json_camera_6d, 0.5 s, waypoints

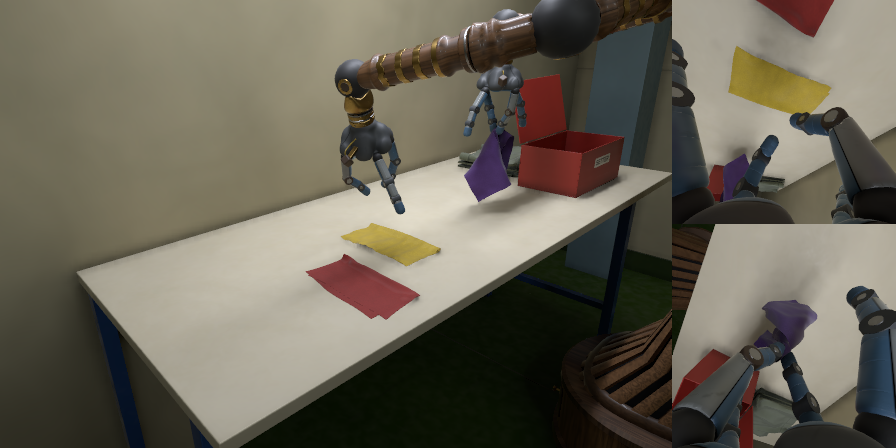R 479 -290 1446, 3 93 37, -50 -30 81, 0, tips 0 -11 182, 115 0 177, 0 7 182, -115 0 177. L 98 -97 1212, 21 76 61, -91 38 -15, 30, tips 0 25 179, 146 0 158, 0 -25 179, -146 0 158. Base. Camera 533, -4 -93 -36
{"right": {"position": [0.479, -0.290, 1.446], "rotation": [-0.863, 0.210, -0.459, -0.504, -0.301, 0.810], "gripper": 0.000, "thumb": [0.000, -0.011, 0.182], "index": [0.115, 0.000, 0.177], "middle": [0.000, 0.007, 0.182], "ring": [-0.115, 0.000, 0.177]}, "left": {"position": [0.098, -0.097, 1.212], "rotation": [0.343, 0.527, -0.777, -0.914, 0.377, -0.149], "gripper": 0.030, "thumb": [0.000, 0.025, 0.179], "index": [0.146, 0.000, 0.158], "middle": [0.000, -0.025, 0.179], "ring": [-0.146, 0.000, 0.158]}, "base": [0.000, 0.000, 0.000]}

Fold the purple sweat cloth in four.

{"right": {"position": [0.535, -0.276, 1.414], "rotation": [-0.872, 0.211, -0.442, -0.488, -0.296, 0.821], "gripper": 0.000, "thumb": [0.000, 0.017, 0.163], "index": [0.115, 0.000, 0.177], "middle": [0.000, -0.033, 0.155], "ring": [-0.115, 0.000, 0.177]}, "left": {"position": [0.098, -0.097, 1.212], "rotation": [0.343, 0.527, -0.778, -0.915, 0.376, -0.149], "gripper": 0.030, "thumb": [0.000, 0.026, 0.179], "index": [0.146, 0.000, 0.157], "middle": [0.000, -0.025, 0.179], "ring": [-0.146, 0.000, 0.158]}, "base": [0.000, 0.000, 0.000]}
